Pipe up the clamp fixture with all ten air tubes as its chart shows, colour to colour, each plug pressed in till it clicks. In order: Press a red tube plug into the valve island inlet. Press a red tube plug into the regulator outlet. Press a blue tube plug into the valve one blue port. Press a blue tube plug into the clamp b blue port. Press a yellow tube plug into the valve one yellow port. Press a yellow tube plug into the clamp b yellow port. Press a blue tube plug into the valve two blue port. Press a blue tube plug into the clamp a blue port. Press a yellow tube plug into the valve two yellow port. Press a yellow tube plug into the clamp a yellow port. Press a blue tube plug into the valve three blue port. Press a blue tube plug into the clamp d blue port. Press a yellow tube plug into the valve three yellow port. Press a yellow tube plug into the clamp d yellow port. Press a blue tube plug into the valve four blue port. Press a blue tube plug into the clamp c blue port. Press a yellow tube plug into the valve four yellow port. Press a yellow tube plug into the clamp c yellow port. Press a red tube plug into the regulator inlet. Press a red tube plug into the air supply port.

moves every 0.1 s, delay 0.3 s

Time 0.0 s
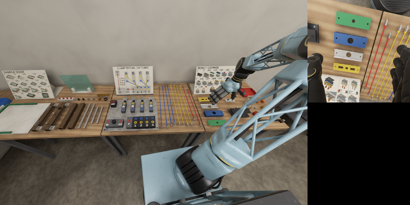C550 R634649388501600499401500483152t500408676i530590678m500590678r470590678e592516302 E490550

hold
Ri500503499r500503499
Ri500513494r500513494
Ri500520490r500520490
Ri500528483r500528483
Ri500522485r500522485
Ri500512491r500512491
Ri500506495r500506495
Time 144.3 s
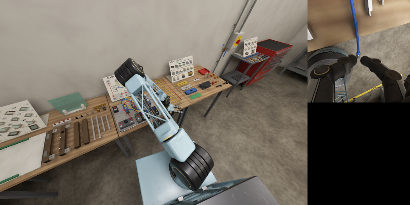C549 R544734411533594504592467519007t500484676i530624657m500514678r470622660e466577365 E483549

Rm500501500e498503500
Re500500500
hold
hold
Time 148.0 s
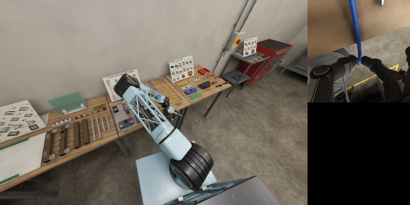C549 R549747410538592490591465523006t500485675i530605671m500514677r470606671e460599369 E483549

R505463495501491510500i500497501r500498501e538443499
R504463494501491510500
R504461495501491510500i500496502m500465480
R506460494500490510500
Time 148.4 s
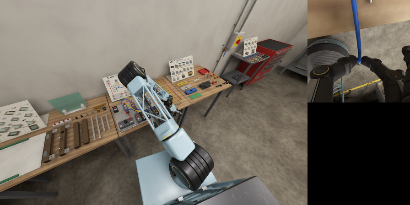C549 R550735409528596496591474532006t500485675i530599675m500514677r470599675e470581370 E483549

R505457495500490510500
R504456495501489510500
R505453495501487510500e539453473
R505450495502486510500e535456469
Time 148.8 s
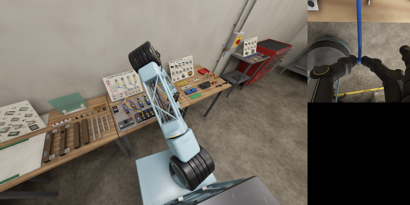C549 R551721407517599500589485543006t500485675i530595676m500514677r470598675e488557366 E483549

R503448496502484509500e533458464
R503445496503482508500e533459460
R504443497503481508500
R504440497504479508500
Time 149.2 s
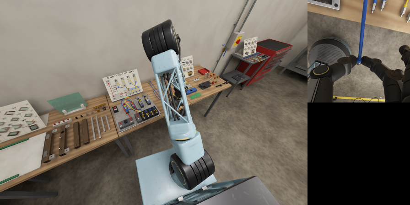C549 R553698405501600505579496561006t500485675i530595677m500514677r470598675e505537355 E483549

R503438497504477508500
R503435498504476508500
R503433498504475509500
R502437497503475510500e521485466
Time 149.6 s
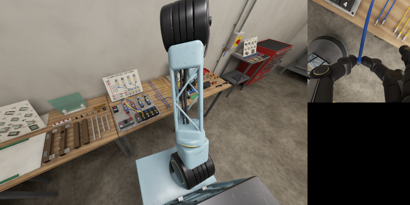C549 R554674403487599509558500581006t500485675i530595677m500514677r470598675e519520336 E483549

R500443496502474511500
R495457495501474512500
R491471492500474513500
R487488489498473515500
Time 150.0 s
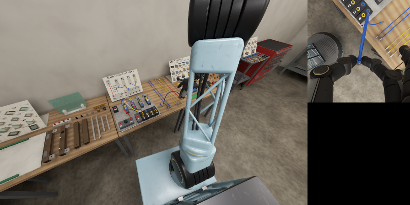C549 R554650402474596509530499595006t500485675i530595677m500514677r470598675e531509317 E483549

R482503487497473516500
R478517486495473516500
R474527484494474515500
R472535485494477513500
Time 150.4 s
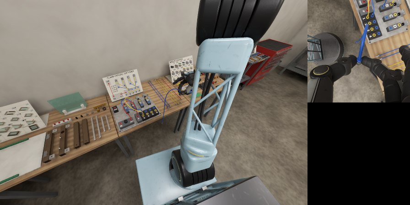C549 R550636397454589494486499599006t500485675i530595677m500514677r470598675e535509316 E483549

R471540488494481511500
R470544491495486509500e490527546
R470549495496491506500
R470554498497496503500
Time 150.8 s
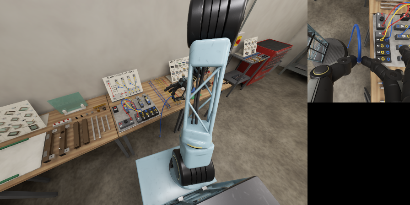C549 R539647390444577470453500588006t500485675i530595677m500514677r470598675e535516333 E483549

R470558501
R470557504500504501500
R470555508501507500500e490530531
R470548513501512500500e490526525
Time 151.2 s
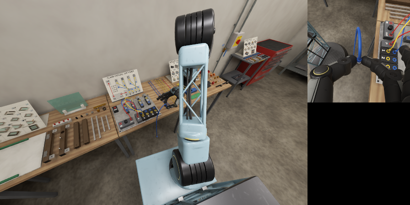C549 R528666388443571459442500582006t500485675i530595677m500514677r470598675e531528351 E483549

R470540517501516500500e493522520
R471531523502521500500
R471524528502525499500
R471517532502529499500
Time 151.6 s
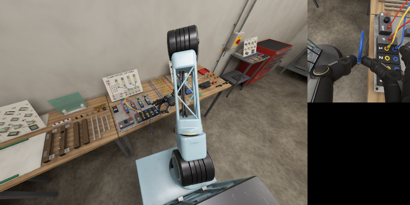C549 R515689391439570464449500586006t500485675i530595677m500514677r470598675e527541365 E483549

R471512535502531500500e496500500
R472510534502529500500
R471511530502525500500
R472513525502520499500
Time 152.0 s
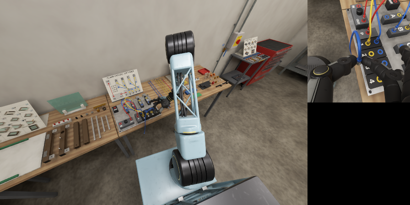C549 R500701405430571490486500599006t500485675i530594677m500514677r470598676e526546370 E483549

R474514520502516499500
R476513515501511500500
R479513510501506500500
R482512507
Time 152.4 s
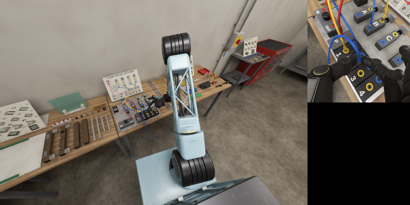C549 R488706418431571514517498598006t500485675i530594677m500514677r470598676e522548371 E483549

R486510505
R490506504
R494504502
R497502500
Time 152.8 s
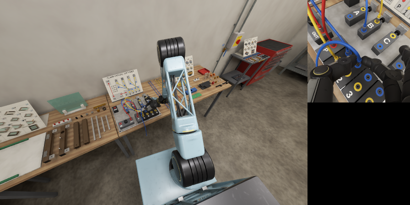C549 R480712422432571519524497597006t500485675i530594677m500514677r470598676e518553374 E483549

hold
hold
hold
hold
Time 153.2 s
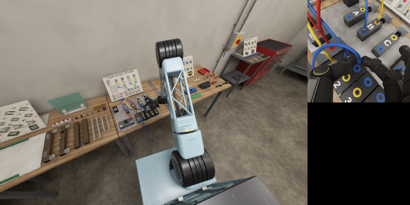C549 R477714423432571520525497597006t500485675i530594677m500514677r470598676e516555375 E483549

hold
hold
hold
hold
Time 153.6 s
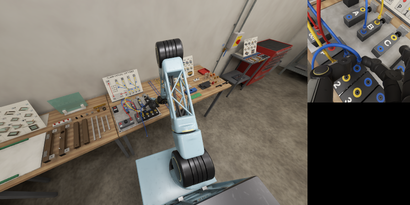C549 R477714423432571520525497597006t500485675i530594677m500514677r470598676e516554375 E483549

hold
hold
hold
hold
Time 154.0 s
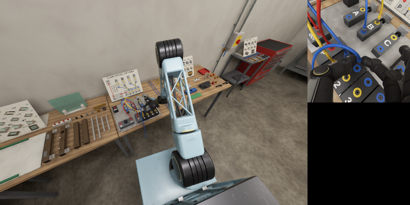C549 R477714423432571520525497597006t500485675i530594677m500514677r470598676e516554375 E483549

hold
hold
hold
hold
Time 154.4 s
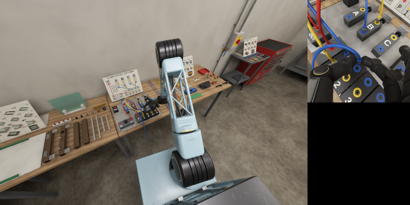C549 R477714423432571520525497597006t500485675i530594677m500514677r470598676e516554375 E483549

hold
hold
hold
hold
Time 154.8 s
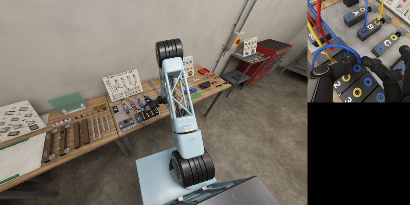C549 R477714423432571520525497597006t500485675i530594677m500514677r470598676e516554375 E483549

hold
hold
hold
hold
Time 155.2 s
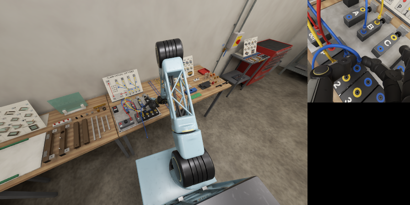C549 R477714423432571520525497597006t500485675i530594677m500514677r470598676e516554375 E483549

hold
hold
hold
hold
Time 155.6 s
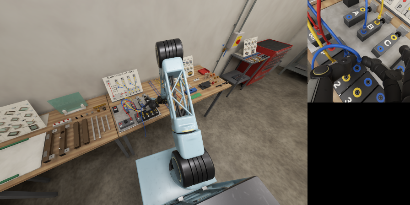C549 R477714423432571520525497597006t500485675i530594677m500514677r470598676e516554375 E483549

hold
hold
hold
hold
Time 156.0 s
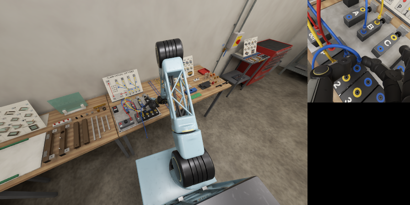C549 R477714423432571520525497597006t500485675i530594677m500514677r470598676e516554375 E483549

hold
hold
hold
hold
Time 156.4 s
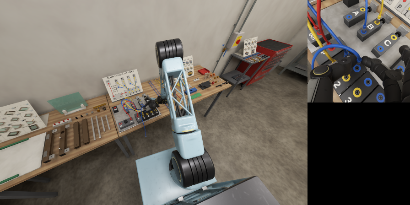C549 R477714423432571520525497597006t500485675i530594677m500514677r470598676e516554375 E483549

hold
hold
hold
R501503500
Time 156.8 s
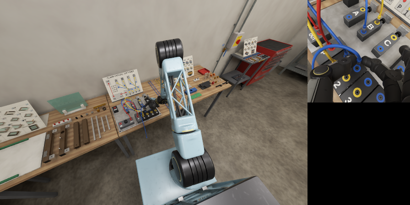C549 R477714423432571520525497597006t500485675i530594677m500514677r470598676e516554375 E483549

R502507499
R504512499
R505514498e499513508
R504514498e498513508
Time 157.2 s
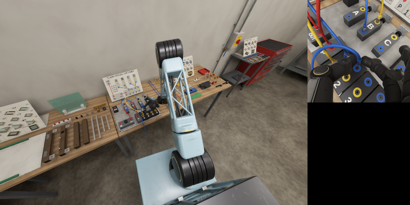C549 R478714423433571520525497597006t500485675i530594677m500514677r470598676e516555375 E483549

R502512499e499511507
R501510500e500509506
R501509500e500509505
R500509500e499509505
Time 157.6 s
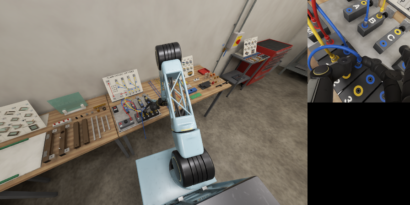C549 R479720422432571519525497597006t500485675i530594677m500514677r470598676e516559378 E483549

R500509500e499507504
R500509500499501500500e499508504
R500508500
R500506500500500500500
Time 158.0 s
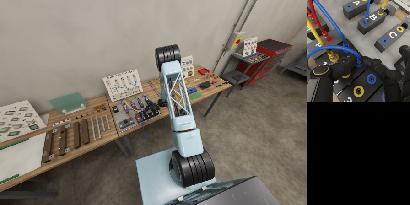C549 R479723422432571520525497597006t500485675i530594677m500514677r470598676e516563380 E483549

R500505500
hold
hold
hold
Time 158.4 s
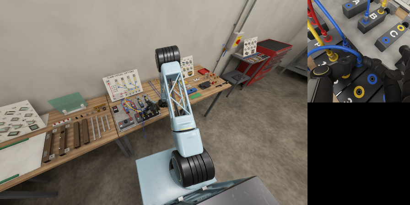C549 R479724422432570520525497597006t500485675i530594677m500514677r470598676e516564381 E483549

hold
hold
hold
hold
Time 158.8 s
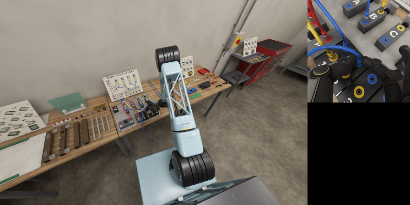C549 R479724422432570520525497597006t500485675i530594677m500514677r470598676e516564381 E483549

hold
hold
hold
hold
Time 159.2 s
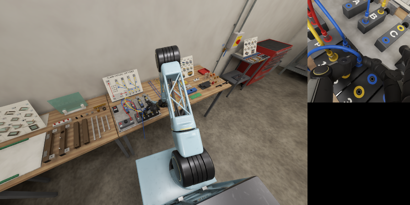C549 R479724422432570520525497597006t500485675i530594677m500514677r470598676e516564381 E483549

hold
hold
hold
hold
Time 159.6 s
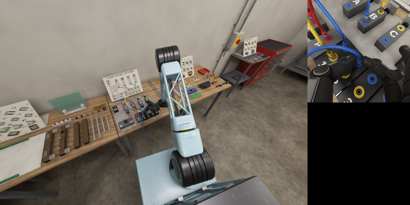C549 R479724422432570520525497597006t500485675i530594677m500514677r470598676e516564381 E483549

hold
R500503500t500513495m500477490
R500501500t500502499m500496499
Rt500499500m500501500
R499501500
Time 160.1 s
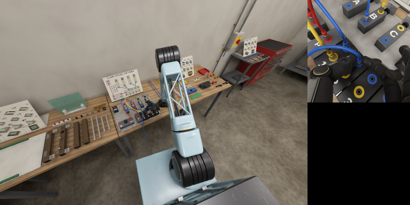C549 R479724422432570520525497597006t500485675i530594677m500514677r470598676e516564381 E483549

Rt500499500
R500500501m500500499
Rt500496500m500503500
R500500500t500494500i500514493m500505500r500512493
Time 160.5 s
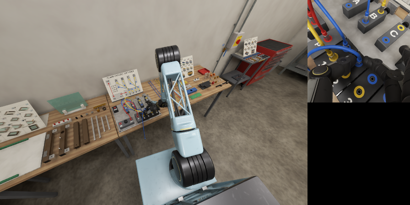C549 R479724422432571520525497597010t500483675i530594677m500517678r470598676e516564381 E483549

Rt500493500i500520488r500516490
Rt500496500i500521487r500516490
R502498499i500517488r500515489
R506494498i500511491r500512491
R513487497i500507494r500509493
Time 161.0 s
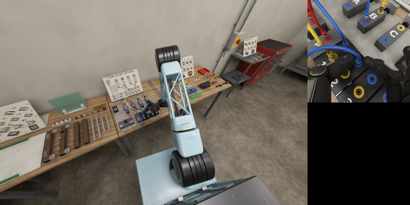C549 R479724422432571520525497597020t500478675i530606671m500520678r470606671e516564381 E483549

R521479495
R530469490500497501500
R538461484500493501500
R544456478499487502500r500501499
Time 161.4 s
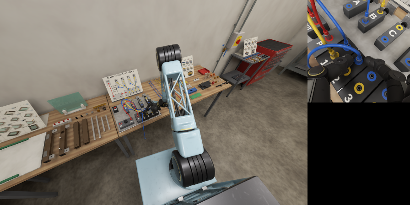C549 R482722421432571520525497597022t500476675i530622659m500521678r470623659e517561379 E483549

R546453473499481504500m500501500e525473481
R546454470498476505500e523479484
R544455468498473505500e520484487
R537460467497469505500e514489492
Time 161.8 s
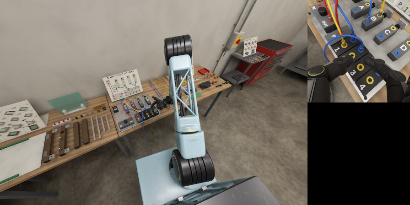C549 R497706415430570514516497599022t500476675i530624657m500521678r470624658e527549372 E483549

R527464467496466505500e506495496
R511473469496463504500e494501500
R495482471496461503500e482505503
R481490472496460502500e472508506
